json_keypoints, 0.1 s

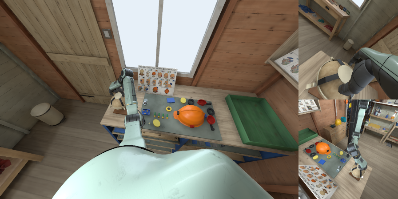R 723 -156 212, 1 -1 -100, 70 71 0, 54, tips 20 6 149, 20 105 150, 8 52 89, -14 48 79. Base. Head -36 52. Camera 91 -44 880, 50 -36 -78, -59 -81 0
{"arm": {"points": [721.4, -154.8, 332.0, 696.8, -182.0, 212.0, 748.4, -129.7, 212.1], "thumb": [19.7, 6.0, 148.6], "index": [19.7, 105.2, 150.0], "middle": [7.8, 52.1, 89.3], "ring": [-13.5, 48.3, 79.3]}, "base": [0.0, 0.0, 0.000], "head": [-0.626, 0.902]}

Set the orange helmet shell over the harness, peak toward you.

{"arm": {"points": [720.5, -155.4, 337.9, 695.7, -182.8, 217.9, 747.6, -130.1, 217.9], "thumb": [19.8, 5.9, 148.6], "index": [19.7, 105.4, 150.0], "middle": [7.8, 52.1, 89.4], "ring": [-13.6, 48.1, 78.9]}, "head": [-0.623, 0.902]}
